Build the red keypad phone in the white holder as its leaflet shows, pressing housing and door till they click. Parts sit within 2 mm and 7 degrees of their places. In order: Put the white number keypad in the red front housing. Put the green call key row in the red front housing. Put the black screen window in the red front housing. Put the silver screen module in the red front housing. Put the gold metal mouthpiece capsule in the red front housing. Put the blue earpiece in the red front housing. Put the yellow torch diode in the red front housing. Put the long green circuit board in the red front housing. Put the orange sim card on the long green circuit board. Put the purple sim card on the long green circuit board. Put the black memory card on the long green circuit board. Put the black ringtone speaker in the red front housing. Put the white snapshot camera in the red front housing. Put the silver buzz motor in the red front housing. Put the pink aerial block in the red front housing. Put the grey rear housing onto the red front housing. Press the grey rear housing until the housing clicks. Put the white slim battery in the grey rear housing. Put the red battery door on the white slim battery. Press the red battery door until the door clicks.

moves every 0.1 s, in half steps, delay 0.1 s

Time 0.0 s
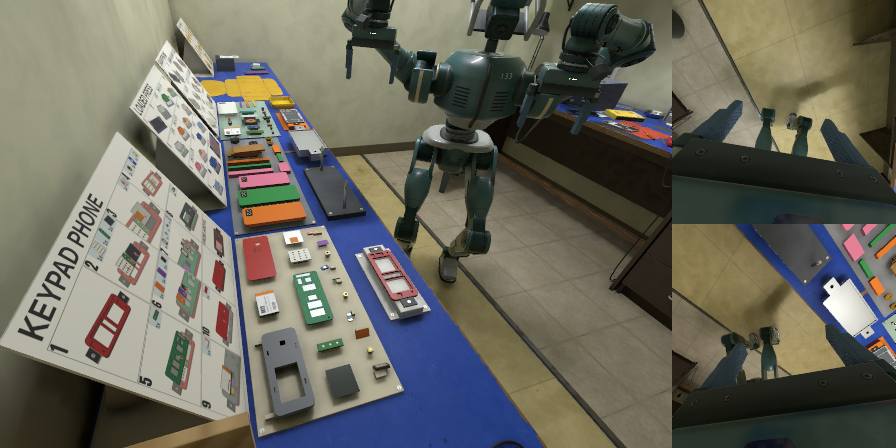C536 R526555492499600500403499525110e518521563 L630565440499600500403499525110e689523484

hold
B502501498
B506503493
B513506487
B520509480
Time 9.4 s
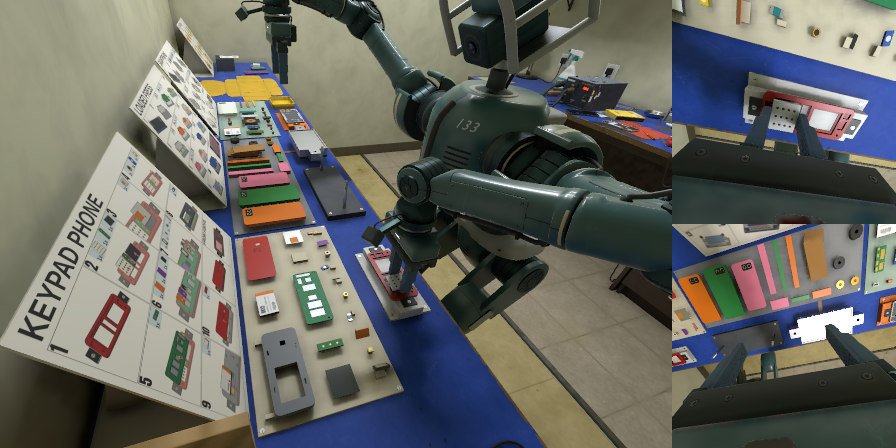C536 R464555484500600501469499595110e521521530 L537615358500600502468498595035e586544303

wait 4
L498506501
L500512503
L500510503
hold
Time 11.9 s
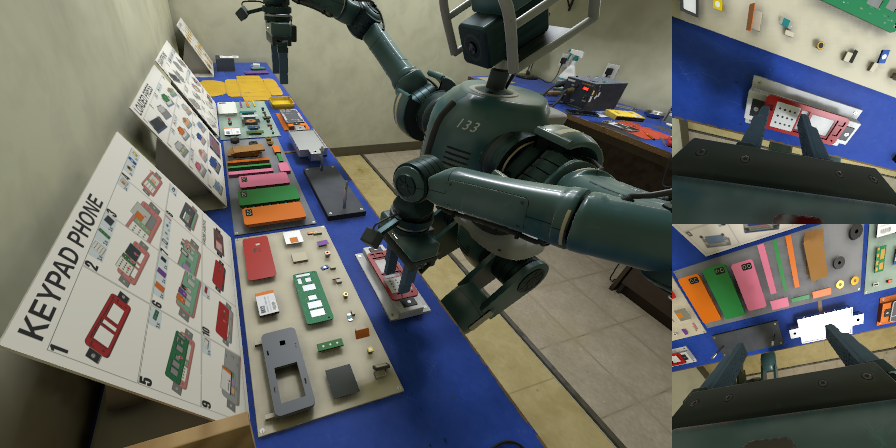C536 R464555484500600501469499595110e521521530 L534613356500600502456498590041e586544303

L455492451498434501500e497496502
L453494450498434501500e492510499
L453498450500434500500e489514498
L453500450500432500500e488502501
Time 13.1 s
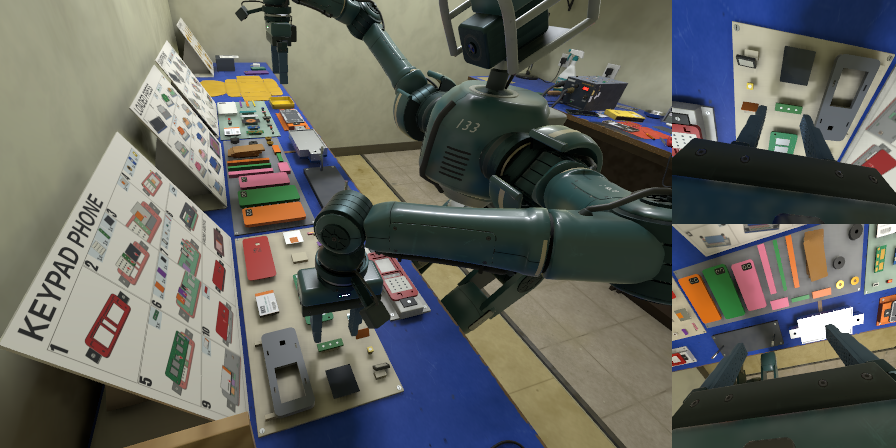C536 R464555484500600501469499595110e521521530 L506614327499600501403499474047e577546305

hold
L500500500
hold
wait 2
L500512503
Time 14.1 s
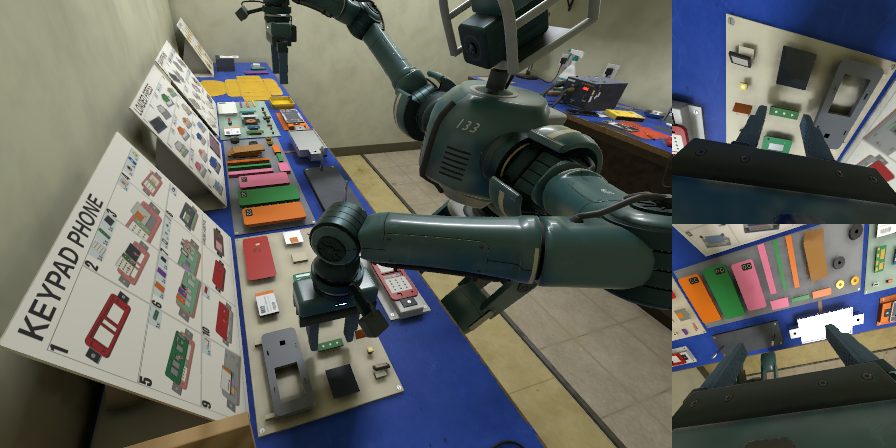C536 R464555484500600501469499595110e521521530 L505617326498600501405499468047e575547305

L500510500
hold
hold
L500500500500500500497
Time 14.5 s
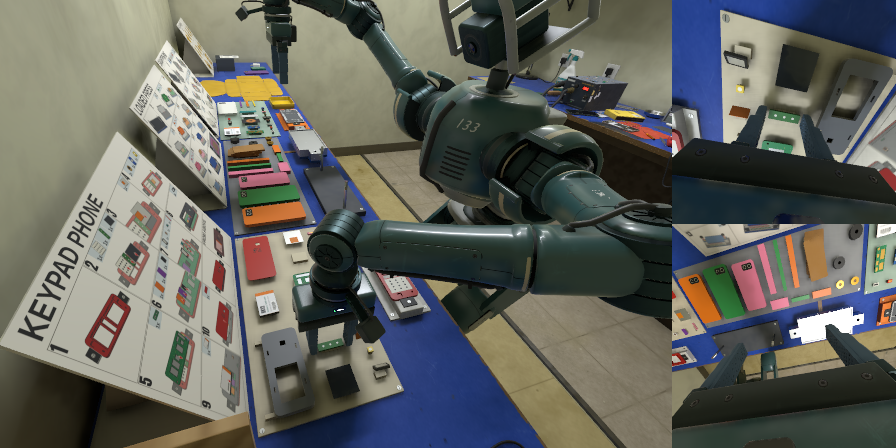C536 R464555484500600501469499595110e521521530 L505620326499600501405500468047e575549305

L500500500500500500496
hold
L500500500500500500497
hold
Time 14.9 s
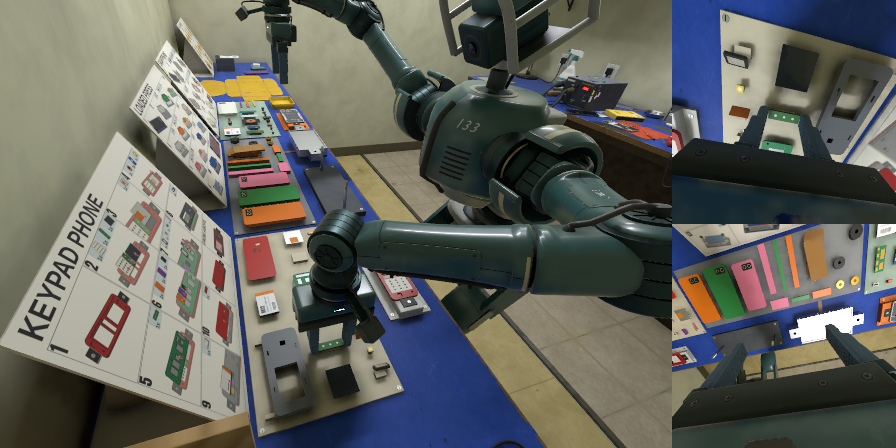C536 R464555484500600501469499595110e521521530 L505620326499600501405500468043e575549305

hold
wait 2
L500490500
L502480503
L514478517
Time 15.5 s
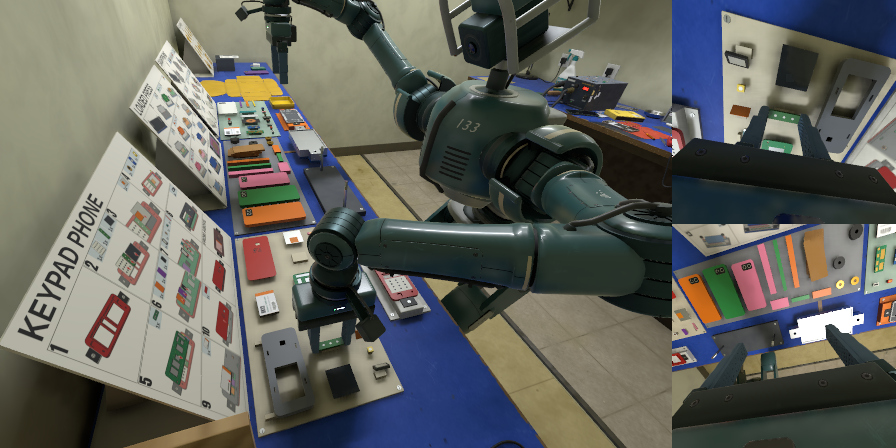C536 R464555484500600501469499595110e521521530 L505618326499600501405500468042e575549305

L526484533
L537486552
L546486565
L551488569
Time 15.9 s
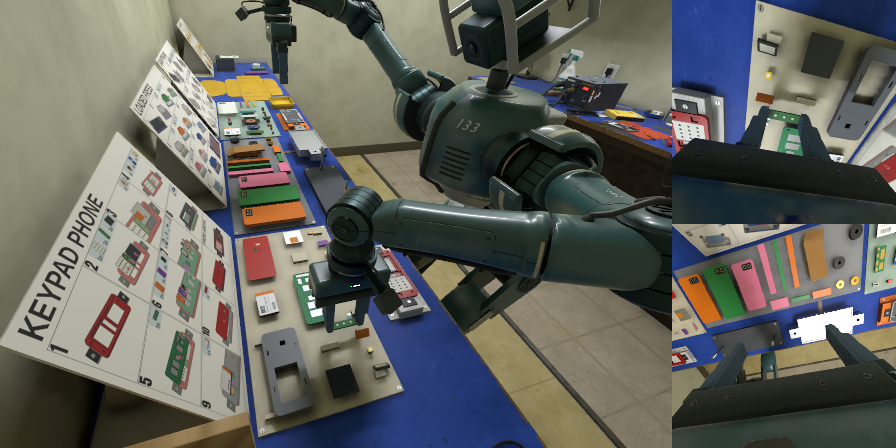C536 R464555484500600501469499595110e521521530 L511615335499600501405499469042e578548304

L552492571
L552494571e508486501
L552496571e502486503
L551502569e495486506
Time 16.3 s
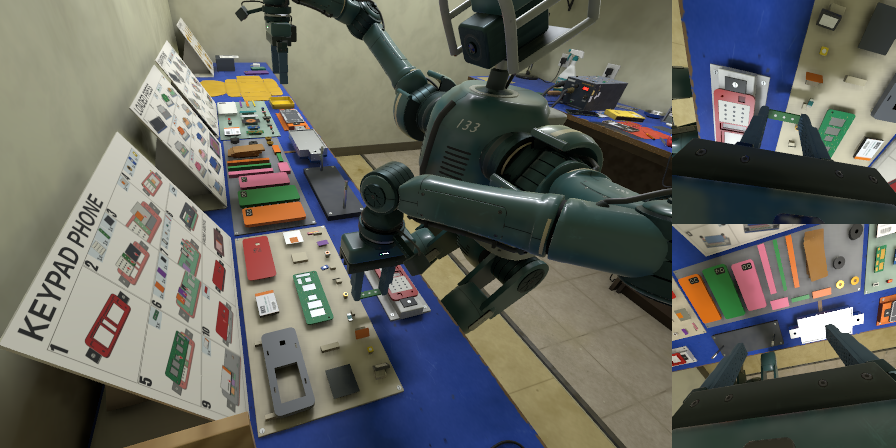C536 R464555484500600501469499595110e521521530 L523613350499600501405499468042e581546304

L548506569500498500500
L542506559
L533506543
L516508523
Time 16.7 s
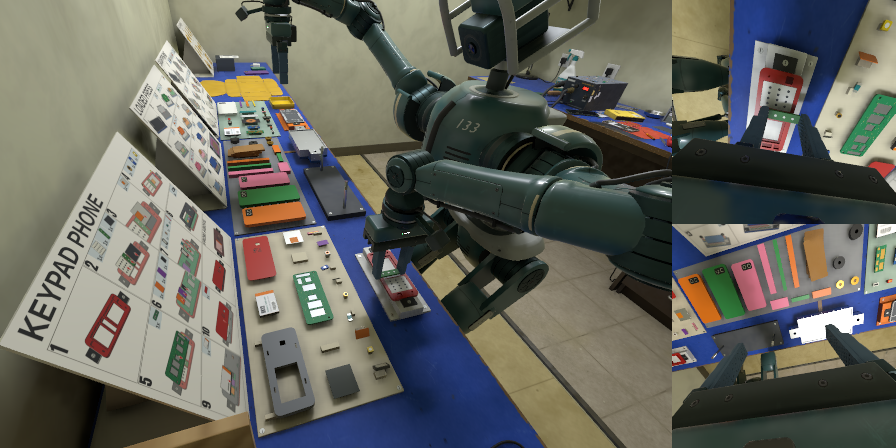C536 R464555484500600501469499595110e521522530 L533614364499600500405499468042e579543306

L506508508
hold
hold
hold
hold
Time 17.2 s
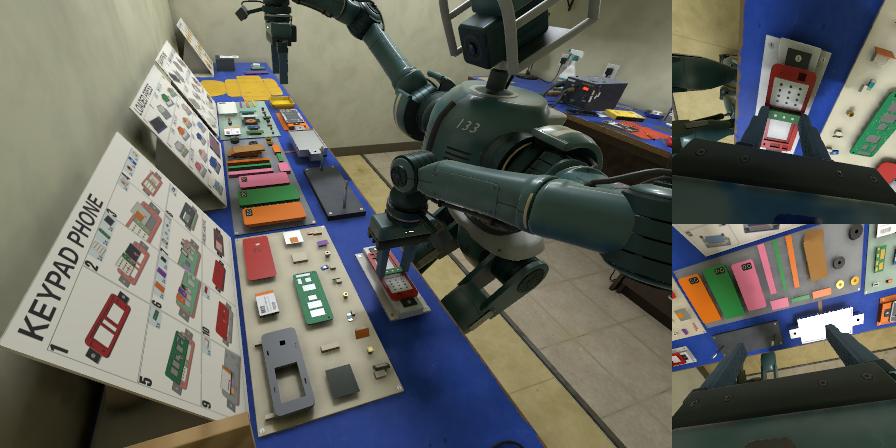C536 R464555484500600501469499595110e521522530 L535615365499600501405499468042e577543306

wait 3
L500506500
L502510499502500499500
hold
hold
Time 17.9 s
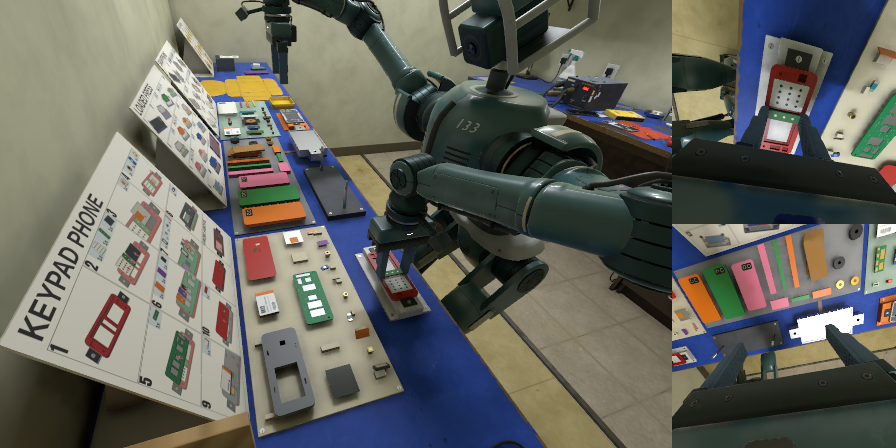C536 R464555484500600501469499595110e521522530 L535616365500600502405500468042e577543306

L500500500
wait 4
L500500500500500500505
hold
hold
hold
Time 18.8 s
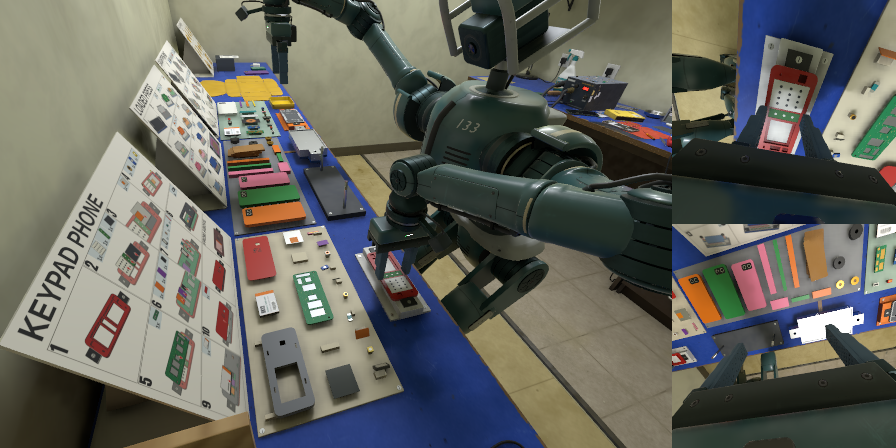C536 R464555484500600501469499595110e521522530 L535616365500600502405500468047e577544306

hold
hold
L490492475
L477484450
L468488427
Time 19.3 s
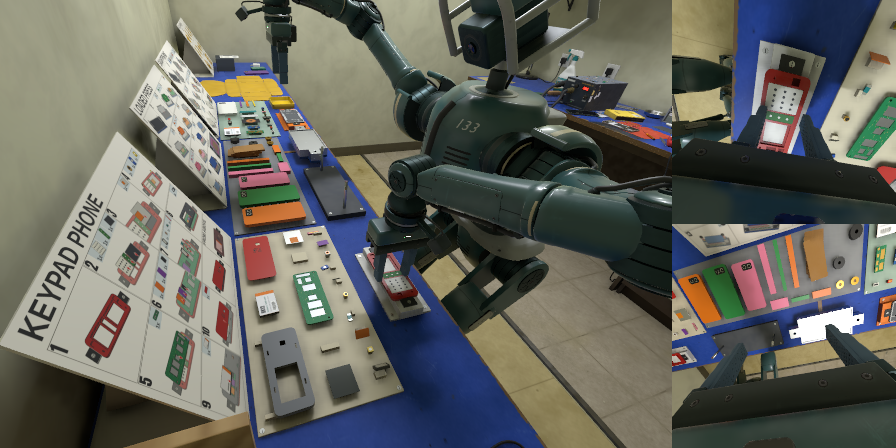C536 R464555484500600501469499595110e521522530 L534616363499600501405500468047e579544305

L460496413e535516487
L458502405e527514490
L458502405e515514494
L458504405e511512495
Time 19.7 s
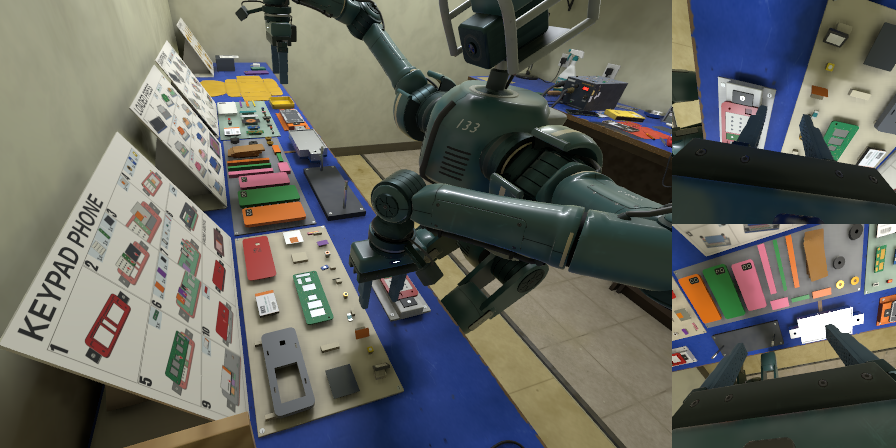C536 R464555484500600501469499595110e521522530 L524614343500600502405500468047e586548302

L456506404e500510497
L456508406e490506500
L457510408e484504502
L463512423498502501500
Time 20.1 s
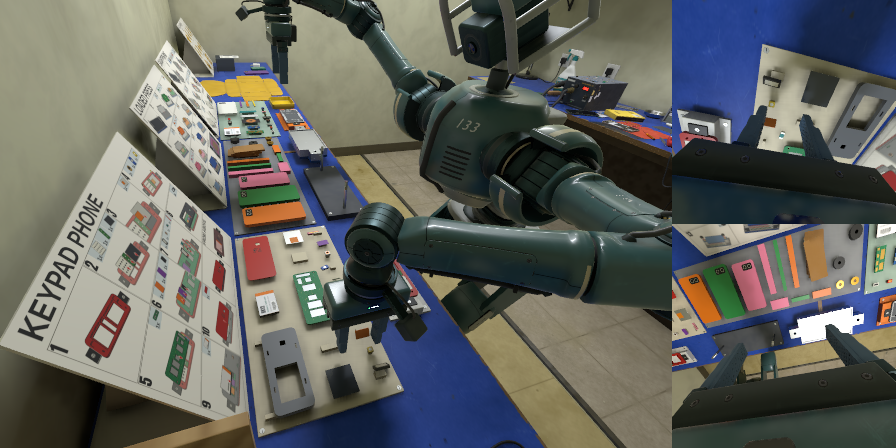C536 R464555484500600501469499595110e521521530 L515616322500600502405500468047e586550302

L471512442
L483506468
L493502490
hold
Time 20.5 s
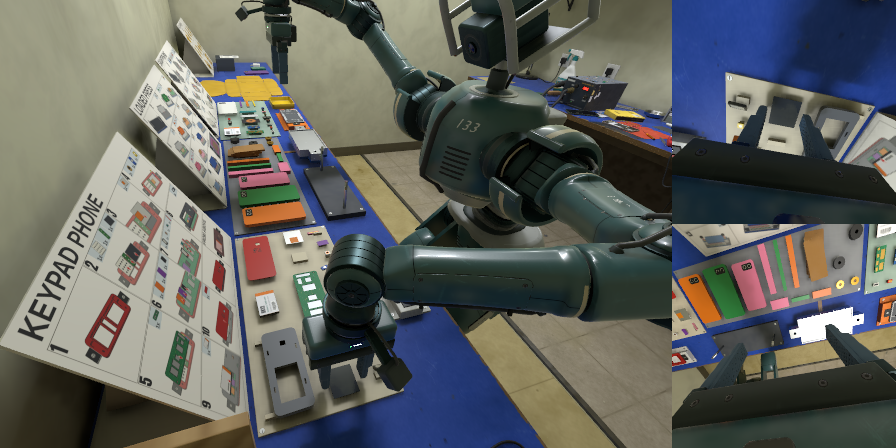C536 R464555484500600501469499595110e521521530 L510618312499600502405500468047e583551302

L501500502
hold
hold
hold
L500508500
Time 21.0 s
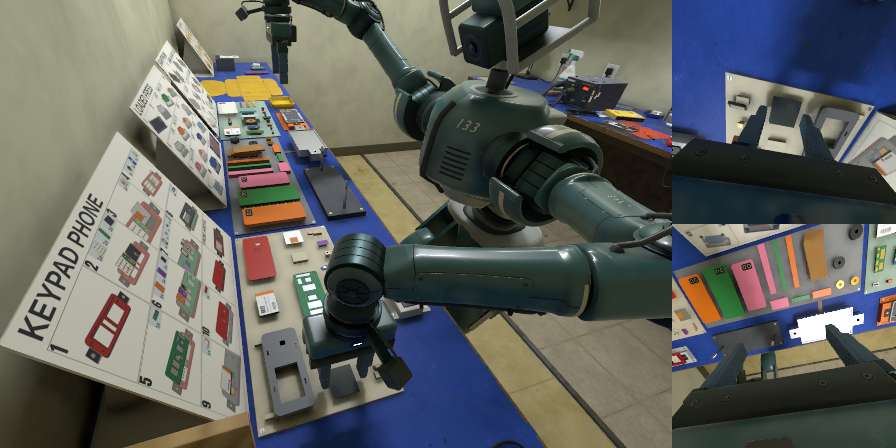C536 R464555484500600501469499595110e521521530 L510618312499600501405499468047e583551302

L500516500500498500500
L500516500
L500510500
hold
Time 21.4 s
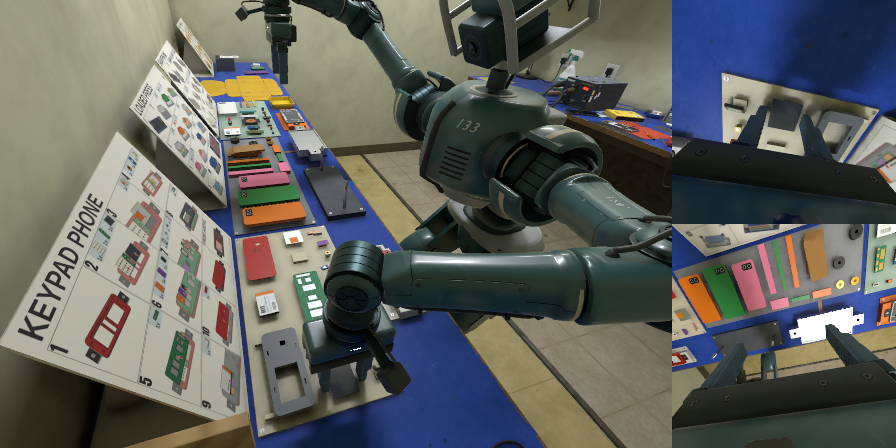C536 R464555484500600501469499595110e521521530 L510620312499600501405500467047e583552302

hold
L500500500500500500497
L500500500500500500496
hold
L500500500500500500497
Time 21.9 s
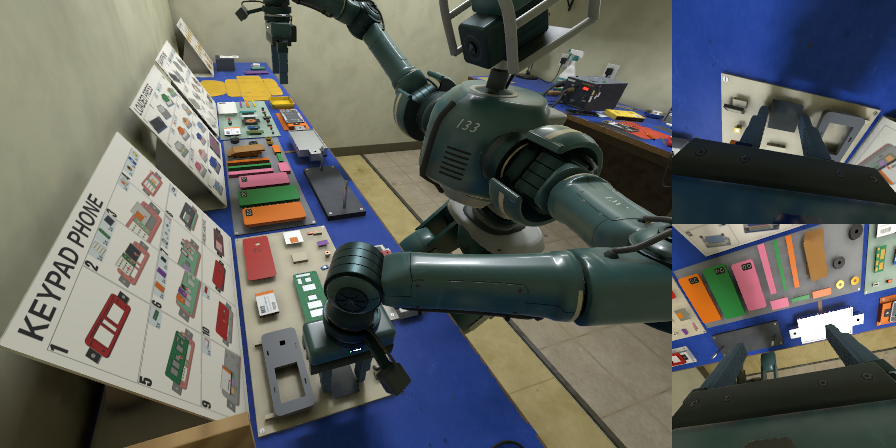C536 R464555484500600501469499595110e521521530 L510621312499600501405500467043e583552302

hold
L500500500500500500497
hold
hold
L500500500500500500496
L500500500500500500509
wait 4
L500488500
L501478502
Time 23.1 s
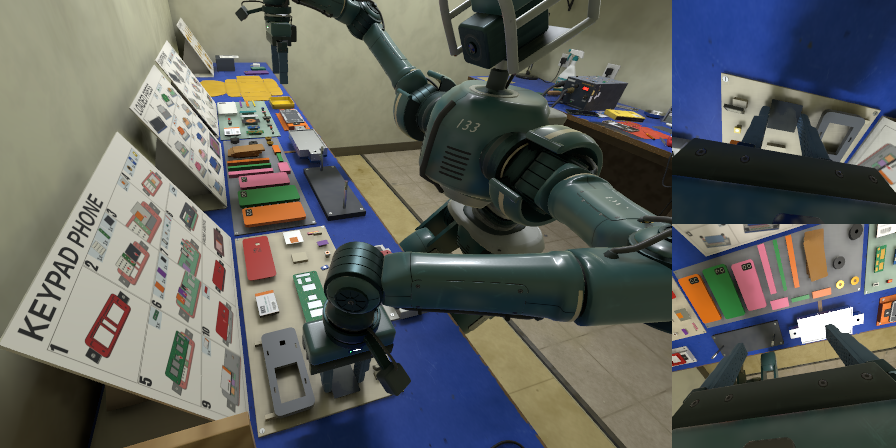C536 R464555484500600501469499595110e521521530 L510621312499600501405500467039e583552302

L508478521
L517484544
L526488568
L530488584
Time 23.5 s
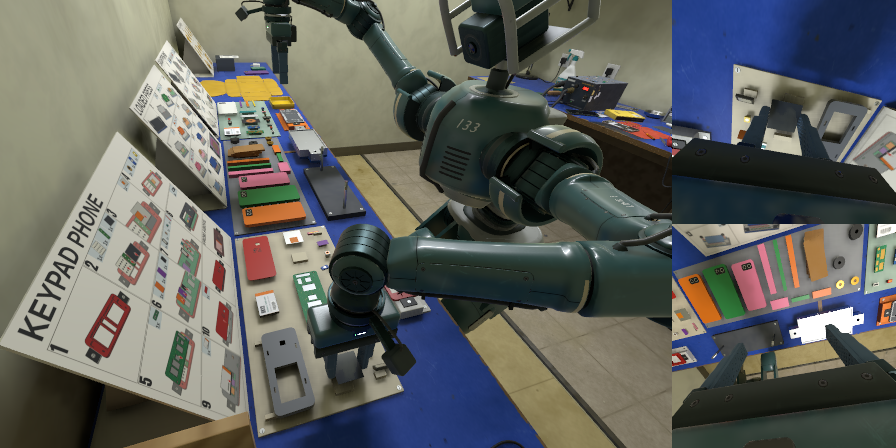C536 R464555484500600501469499595110e521521530 L512617317499600501405499468039e584551302

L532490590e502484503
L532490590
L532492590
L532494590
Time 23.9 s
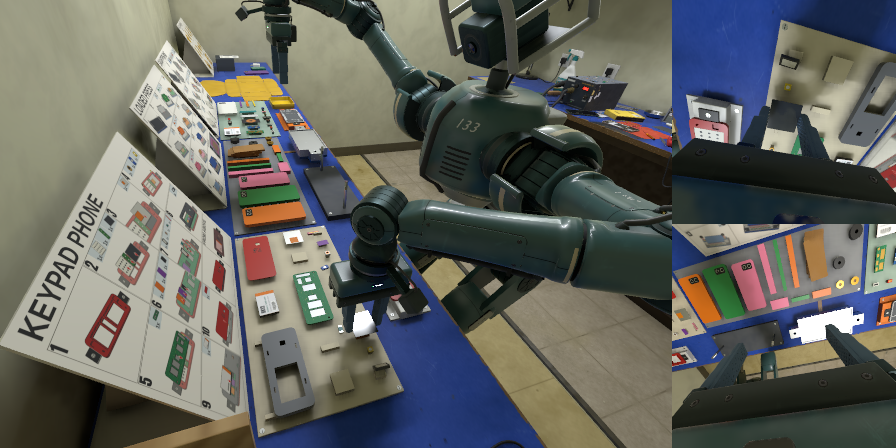C536 R464555484500600501469499595110e521521530 L519614336499600501405499468039e585548302

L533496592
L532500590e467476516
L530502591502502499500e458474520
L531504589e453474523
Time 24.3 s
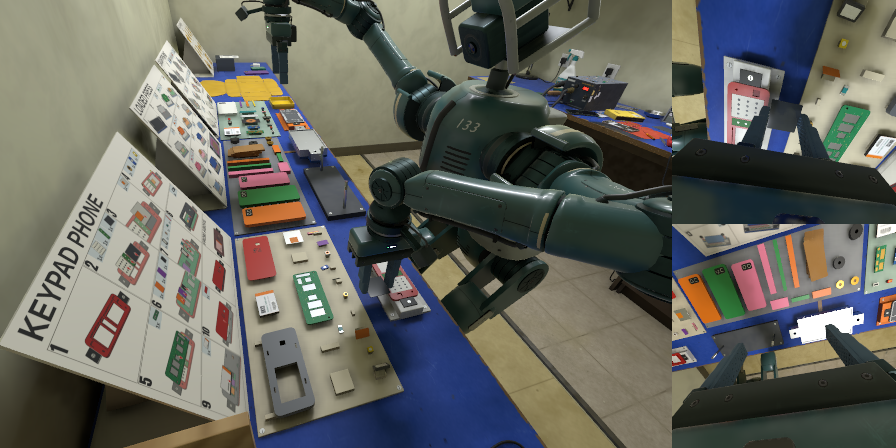C536 R464555484500600501469499595110e521521530 L525613353499600501405499468039e580544305

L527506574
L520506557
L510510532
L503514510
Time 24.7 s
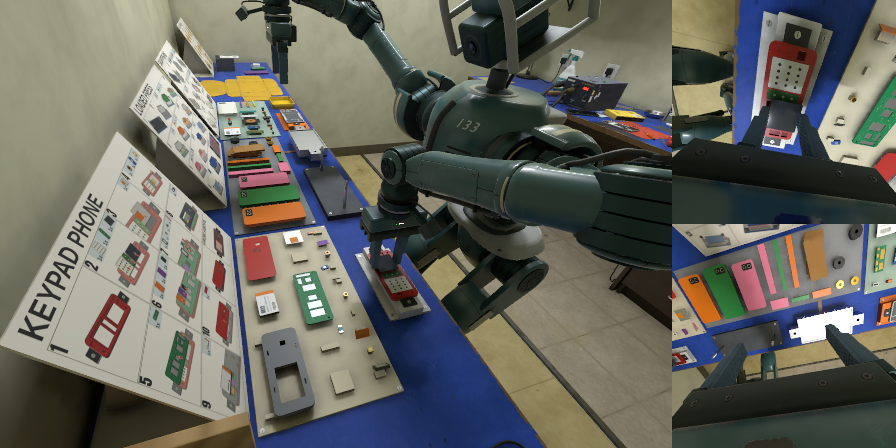C536 R464555484500600501469499595110e521521530 L531614370500600501405500468039e570539310

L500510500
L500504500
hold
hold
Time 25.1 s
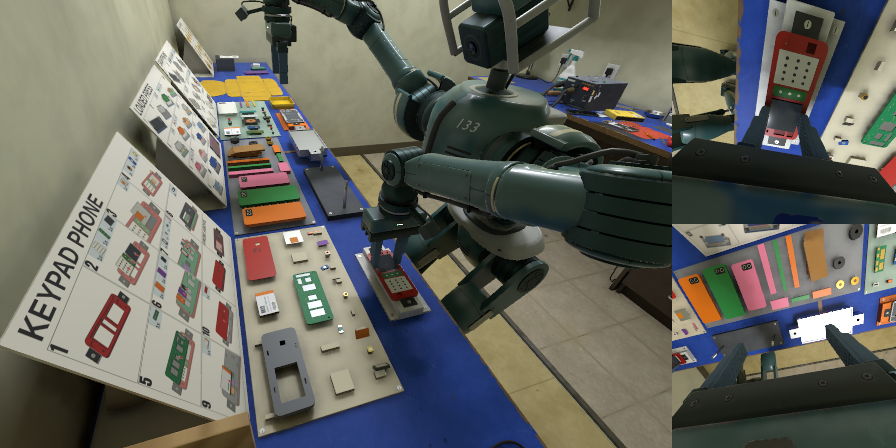C536 R464555484500600501469499595110e521521530 L532616373500600502405500468039e569540310

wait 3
L500500500500500500510
L500500500500500500505
hold
hold
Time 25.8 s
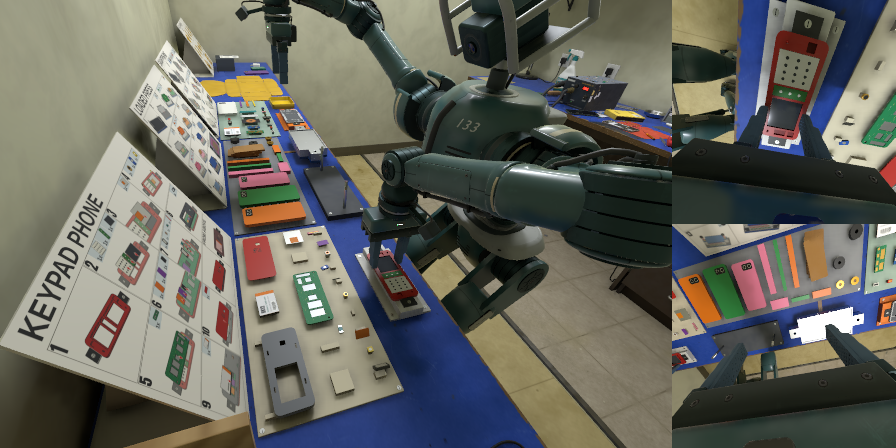C536 R464555484500600501469499595110e521521530 L532616373500600502405500468044e569540310

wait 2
L500490500
L496482501
L477484509
L455490520
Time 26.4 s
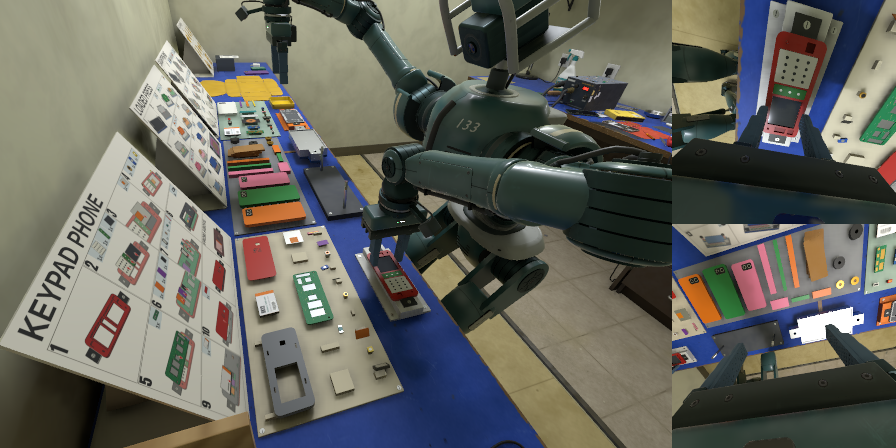C536 R464555484500600501469499595110e521521530 L532614373500600502405500468044e569539310

L433494530
L417496534e435488546
L413500537
L412502538
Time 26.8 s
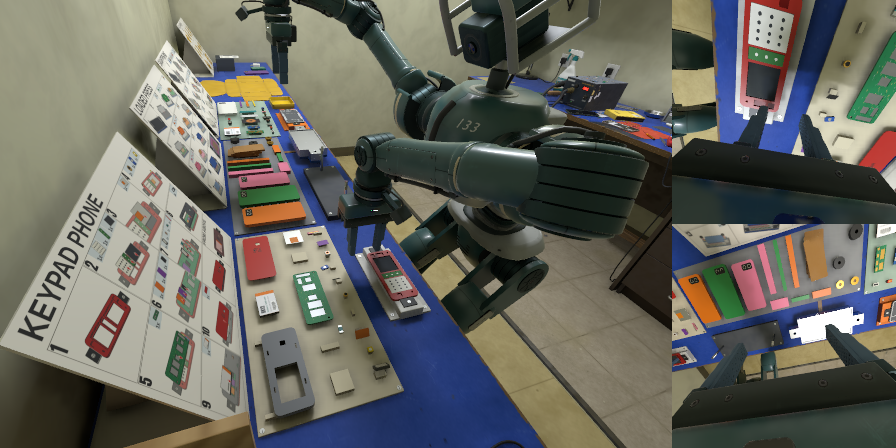C536 R464555484500600501469499595110e521521530 L521613378500600501405501468044e558537318

L410506539
L409508537
L411512536
L413514537
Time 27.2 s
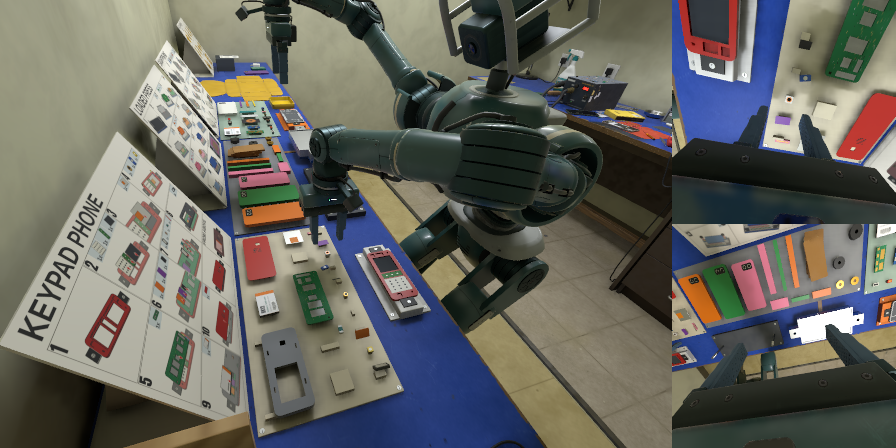C536 R464555484500600501469499595110e521521530 L502613386500600501405501468044e544539330

L425516533
L443514523
L469508512
hold
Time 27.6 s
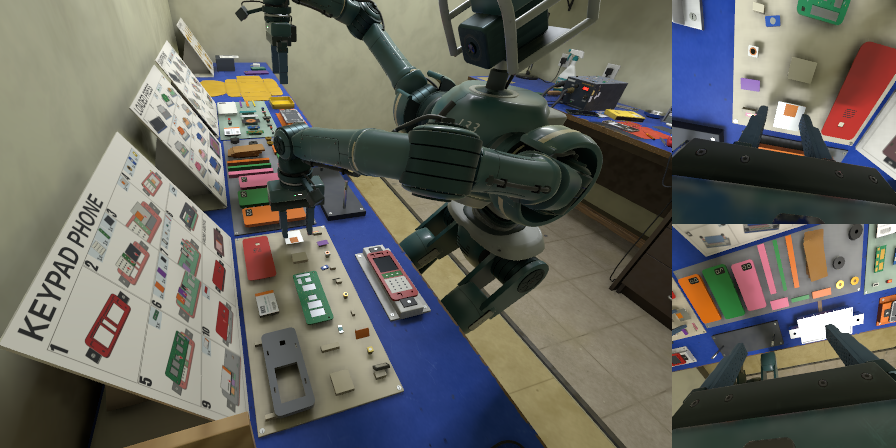C536 R464555484500600501469499595110e521521530 L483617394501600501405501468044e534545342

hold
hold
hold
hold
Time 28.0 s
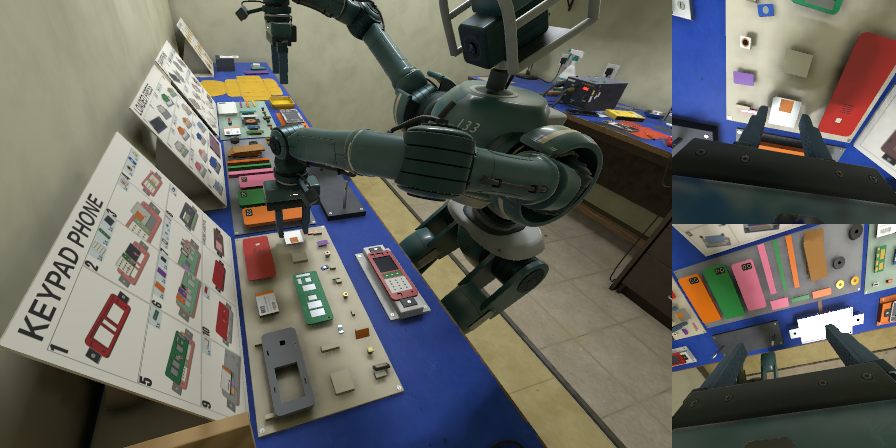C536 R464555484500600501469499595110e521522530 L482617394500600501405500468044e533545342

hold
L499508498
L499516498501498502500
L500516500
L500510500
hold
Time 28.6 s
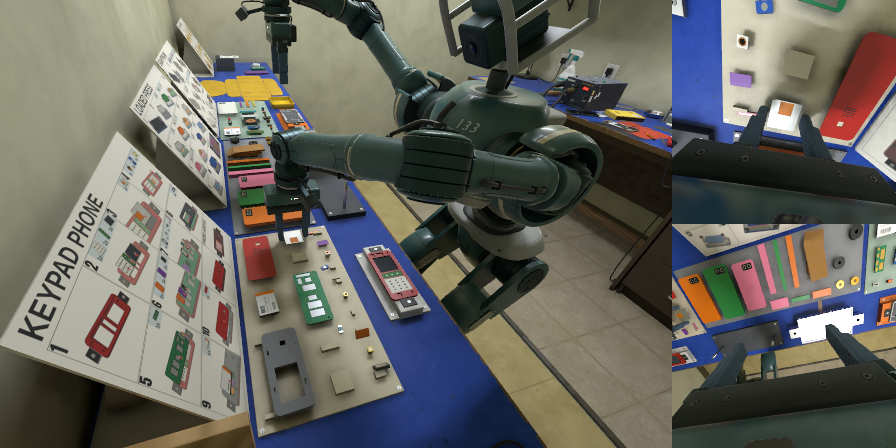C536 R464555484500600501469499595110e521522530 L482619394499600502405500467044e533546342

hold
L500500500500500500497
L500500500500500500496
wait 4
L500500500500500500497
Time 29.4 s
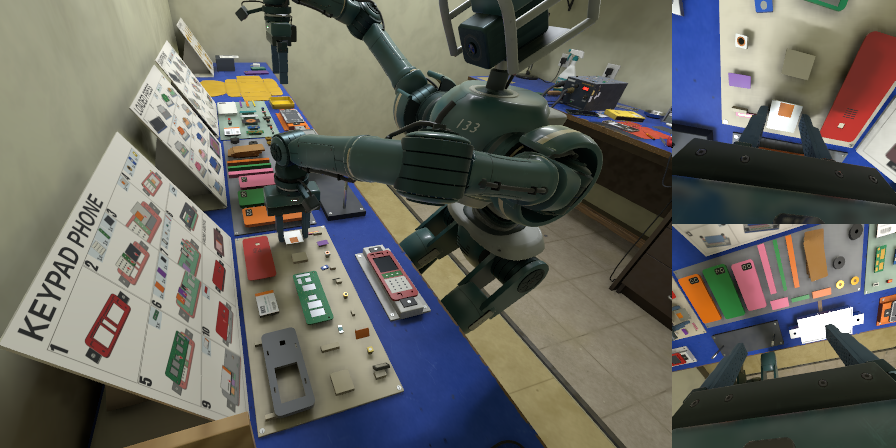C536 R464555484500600501469499595110e521522530 L482620394499600502405500467041e533546342

hold
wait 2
L500490500
L503480498e506482501
L522478489
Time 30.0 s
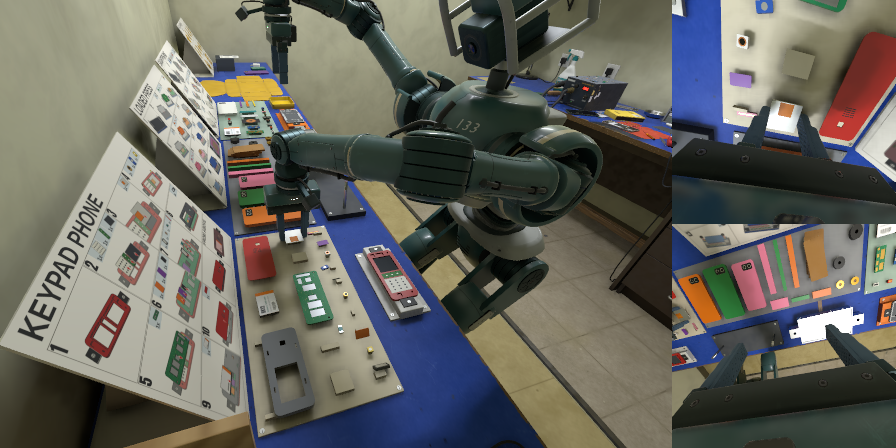C536 R464555484500600501469499595110e521522530 L482619394499600502405500467039e533546342

L545484480
L567486470
L582486464
L589488464499500498500
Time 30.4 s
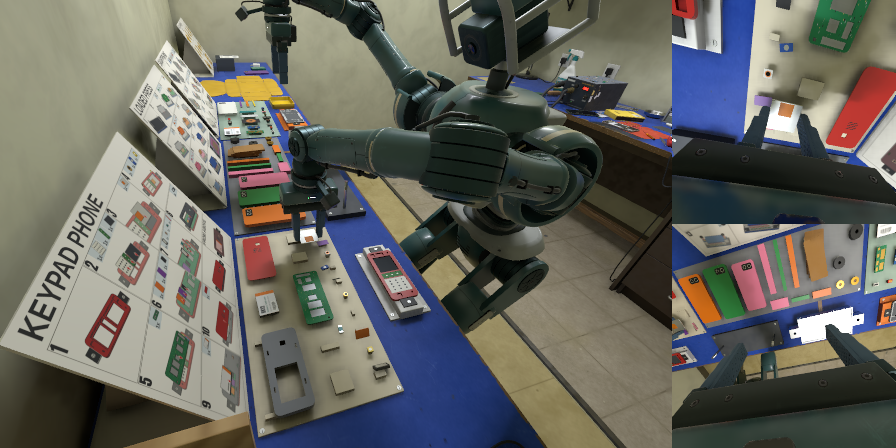C536 R464555484500600501469499595110e521522530 L493615389499600502405499467039e539541335

L589490464
L590494461
L590496461
L592498460e570494450
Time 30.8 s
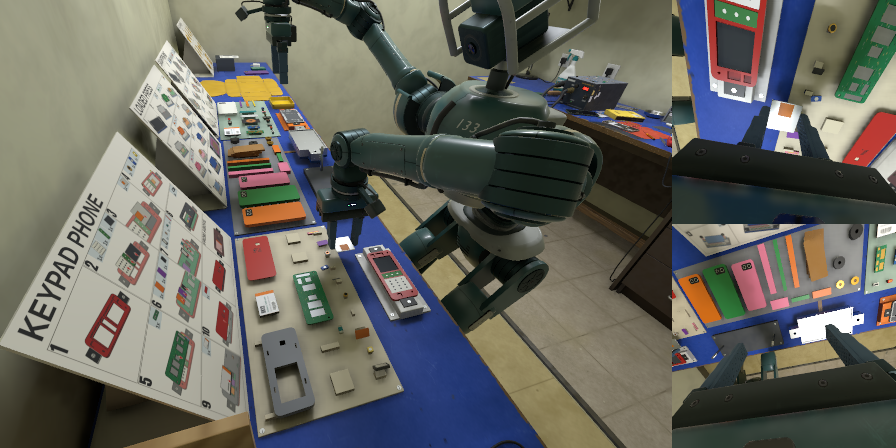C536 R464555484500600501469499595110e521522530 L513613381499600502405499467039e552538322

L588502462e571498455
L576506469e562506463
L557510477
L532512487
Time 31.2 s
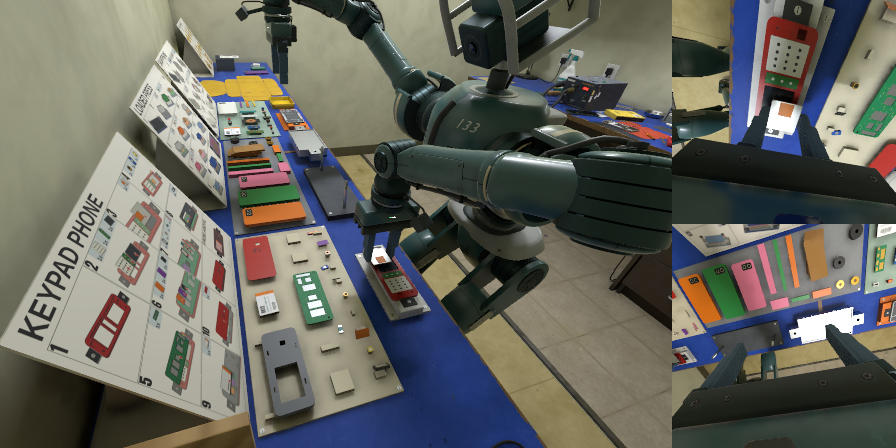C536 R464555484500600501469499595110e521522530 L530614373499600502405499468039e567538312

L511516495
L500512500
hold
hold
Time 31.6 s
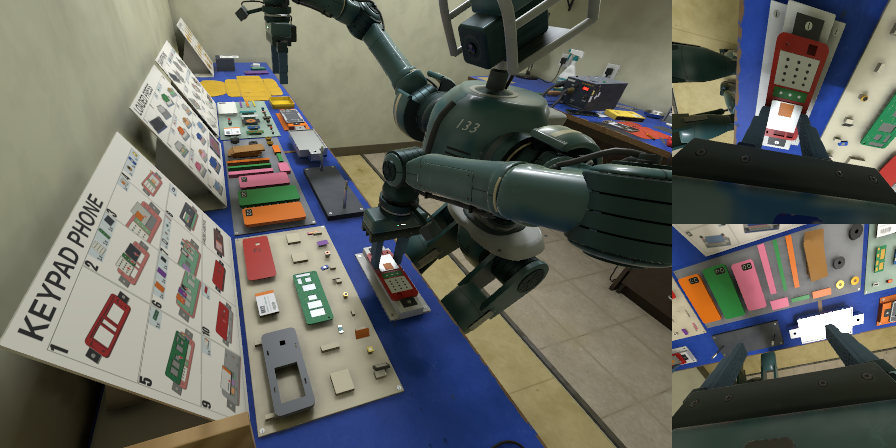C536 R464555484500600501469499595110e521522530 L533616372499600502405500467039e569540310

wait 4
L500500500500500500505
hold
hold
hold
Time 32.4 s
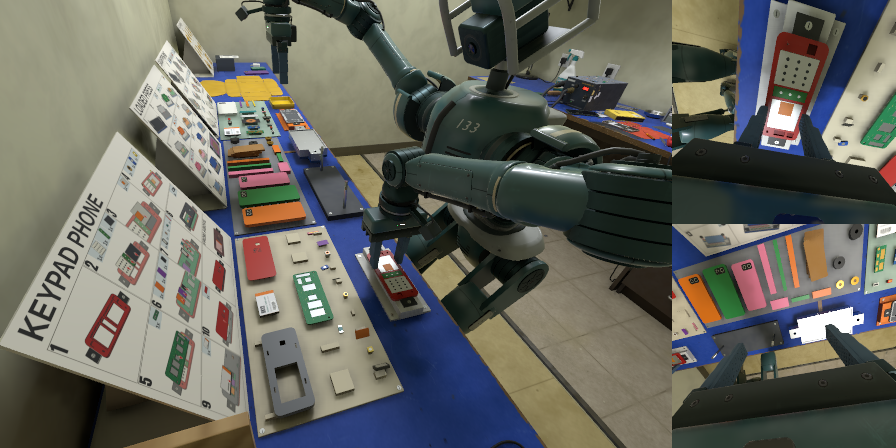C536 R464555484500600501469499595110e521522530 L533616373499600502405500467044e569540310

hold
hold
hold
hold
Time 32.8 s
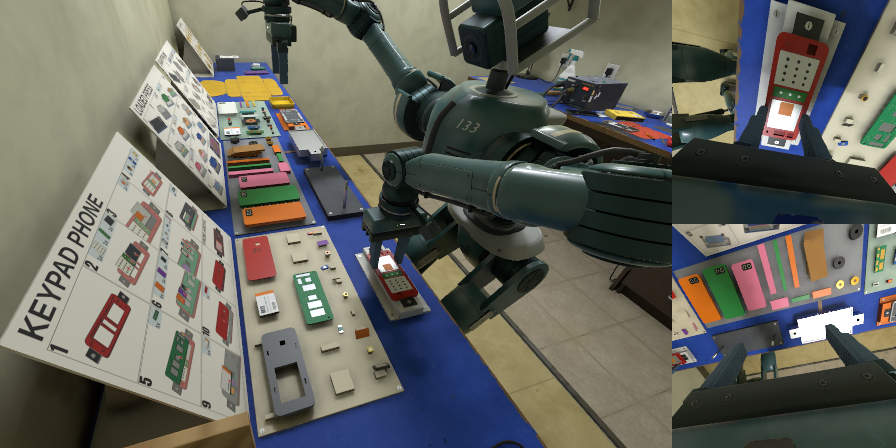C536 R464555484500600501469499595110e521522530 L533616373499600502405500467044e569540310

L485492486
L469484470
L454488456
L445496446500500500470
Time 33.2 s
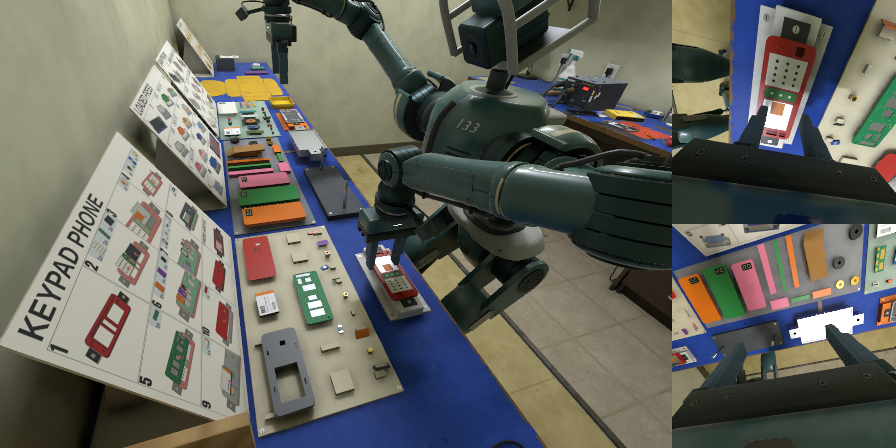C536 R464555484500600501469499595110e521522530 L530615370499600502405500468044e571540309

L441500444e500506497
L442502446
L450510454498502501500
L463520465
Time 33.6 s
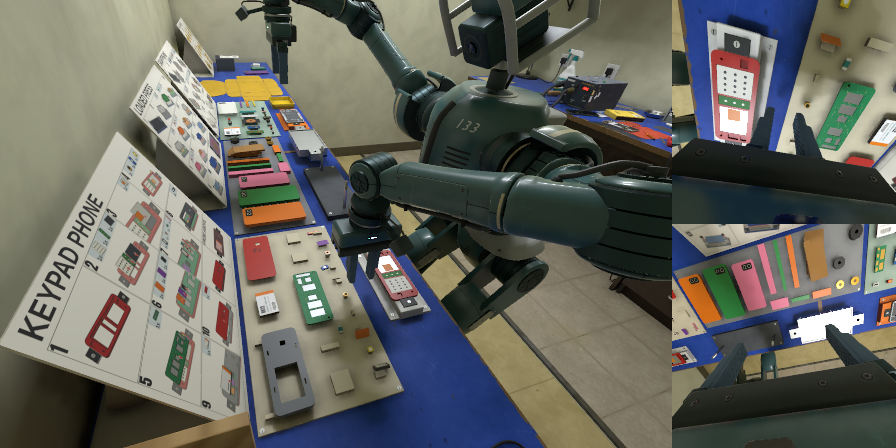C536 R464555484500600501469499595110e521521530 L517614358500600502405500467023e571542308

L481514479
L493506493
hold
hold
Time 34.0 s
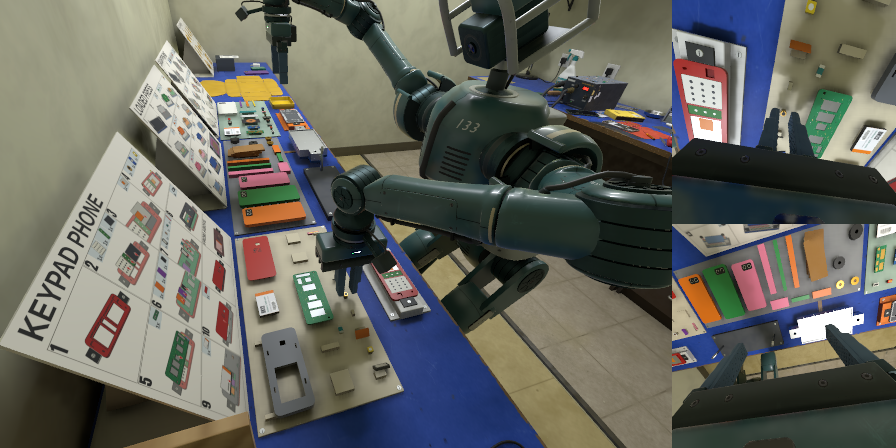C536 R464555484500600501469499595110e521521530 L512617353499600501405500468014e569544308

hold
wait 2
L500508500
L501514502
L501514502
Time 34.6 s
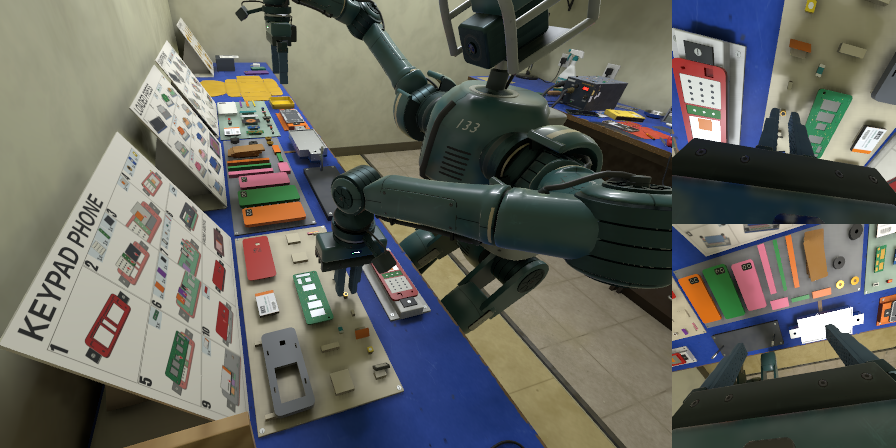C536 R464555484500600501469499595110e521521530 L511618353499600501405499468014e569545308

L500510500
L500506500
hold
hold
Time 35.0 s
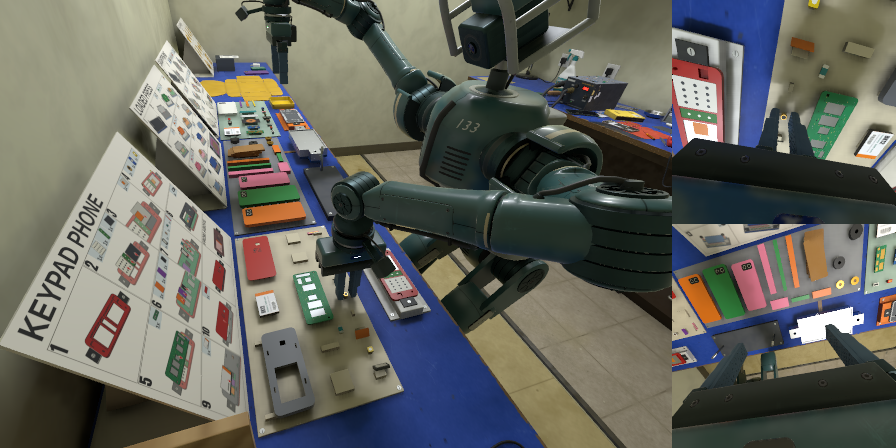C536 R464555484500600501469499595110e521521530 L512620353499600501405500468014e569545308

L500500500500500500497
hold
L500500500500500500497
hold
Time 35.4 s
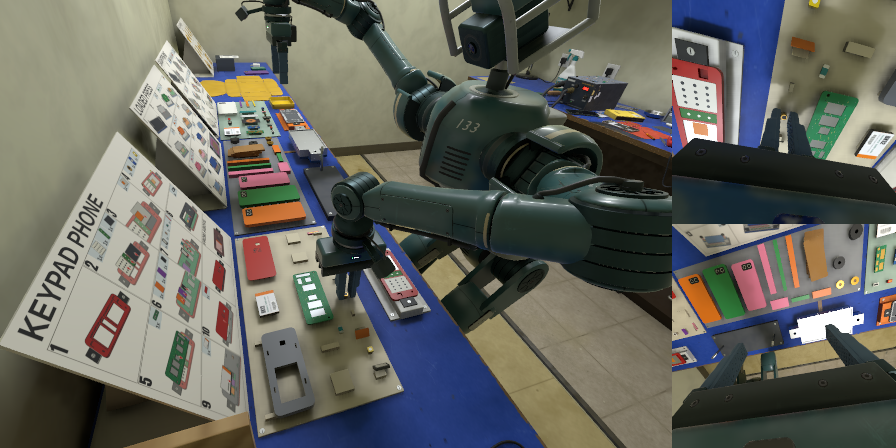C536 R464555484500600501469499595110e521521530 L512620353499600501405500468008e569545308

L500500500500500500497
hold
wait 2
L500488500
L504478499
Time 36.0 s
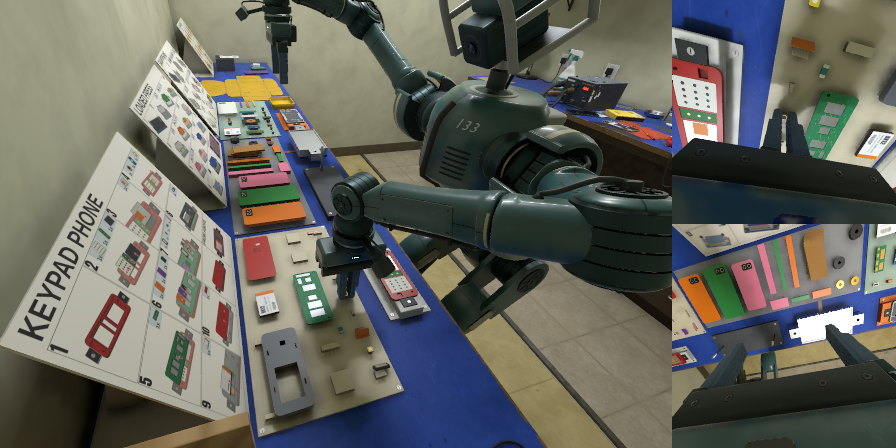C536 R464555484500600501469499595110e521521530 L512620353499600501405500468007e569545308

L526474499
L552474497
L580480495e570500478
L594490495e582510477
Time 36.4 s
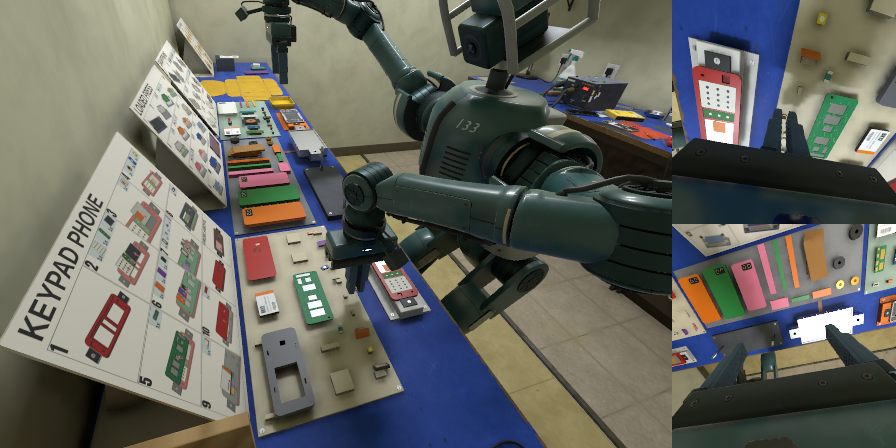C536 R464555484500600501469499595110e521521530 L517615353499600501405499468007e575544306

L588500497e575520479
L567506497
L535512497
L512516499
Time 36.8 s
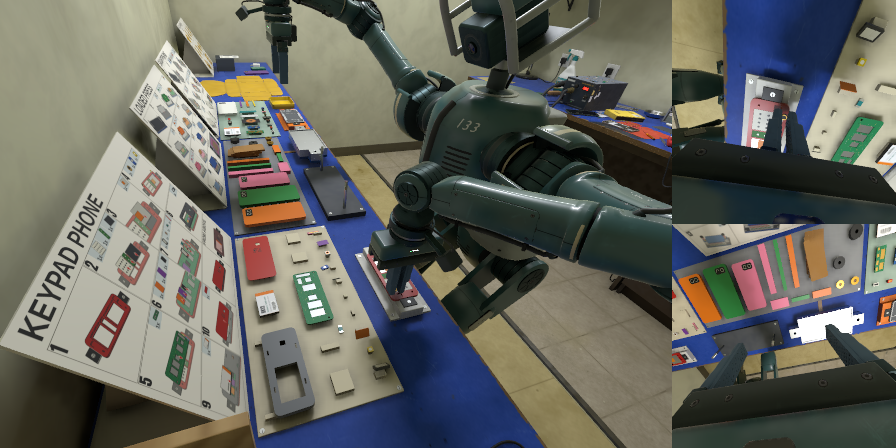C536 R464555484500600501469499595110e521521530 L535614352498600501405499468007e590548302

L503512500
hold
hold
hold
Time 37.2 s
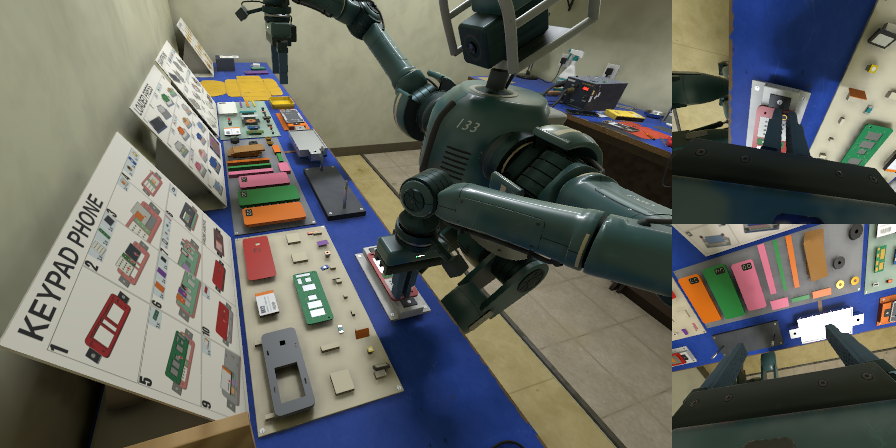C536 R464555484500600501469499595110e521521530 L537616352499600501405499468007e591549301

hold
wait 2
L500500500500498500506
hold
hold
